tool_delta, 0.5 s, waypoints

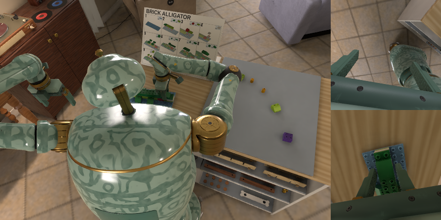R -86 808 653, 0 100 0, -24 0 -97, 40. L -512 661 523, 0 100 0, 100 0 -5, 110. Base. Camera 857, -9 82 56, 99 11 0

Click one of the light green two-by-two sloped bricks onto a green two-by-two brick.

R519495470501500499501 L500500500 B500500500
